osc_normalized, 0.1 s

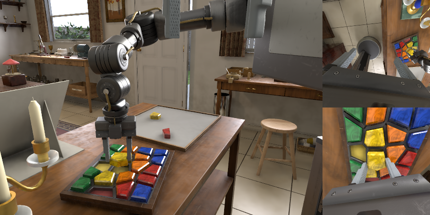R 523 -199 69, 0 0 -100, -100 9 0, 52. L 401 148 418, 0 0 -100, 49 -87 0, 110. Base. Camera 506 419 406, -17 -94 -29, -98 18 0

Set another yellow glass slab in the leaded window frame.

[-0.002, 0.003, -0.048, 0.000, 0.000, 0.000, 0.23, 0.000, 0.000, 0.000, 0.000, 0.000, 0.000, -1.00, 0.000, 0.000, 0.000]
